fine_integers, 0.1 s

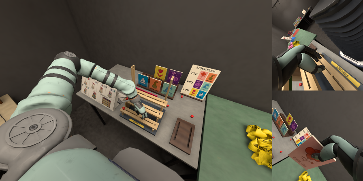R 445 -338 499, 16 5 -99, 95 25 17, 3, tips 13 31 105, 21 46 106, 6 47 106. L 342 151 134, 1 0 -100, 24 97 0, 22, tips 13 -22 104, 20 -56 105, 5 -57 105. Base. Head 28 44. Camera 85 28 663, 60 34 -72, 47 -88 -3
44496,-33805,49942,18522,24046,2169,308,1313,3058,10484,2062,4584,10597,586,4670,10555,34212,15066,13396,3833,31124,35,2169,1272,-2218,10444,1985,-5631,10532,532,-5662,10499,0,0,0,4887,7722

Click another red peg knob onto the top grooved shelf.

44713,-33263,49994,18513,24051,2111,0,1357,3488,10373,2004,4353,10522,567,4489,10482,34330,15447,13233,3825,31145,-25,2112,1272,-2262,10454,2021,-5592,10574,526,-5619,10510,-1675,-1724,-545,4874,7721
